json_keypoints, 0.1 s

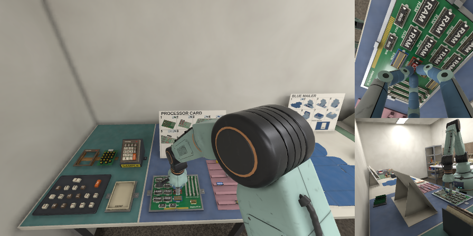R 403 194 39, -1 0 -100, 100 0 -1, 7, tips 0 -9 147, 11 7 147, -11 6 147. Base. Camera 63 207 690, 83 -3 -56, -4 -100 0
{"arm": {"points": [404.2, 194.0, 159.4, 389.6, 194.3, 39.6, 416.5, 194.3, 39.3], "thumb": [0.0, -8.8, 147.1], "index": [11.3, 6.8, 146.6], "middle": [-10.7, 6.0, 146.8]}, "base": [0.0, 0.0, 0.000]}

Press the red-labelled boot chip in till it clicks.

{"arm": {"points": [404.3, 194.0, 159.4, 393.1, 194.3, 39.5, 413.1, 194.3, 39.3], "thumb": [0.0, -4.6, 147.0], "index": [7.3, 3.8, 146.6], "middle": [-5.7, 4.0, 146.8]}, "base": [-0.1, 0.0, 0.000]}
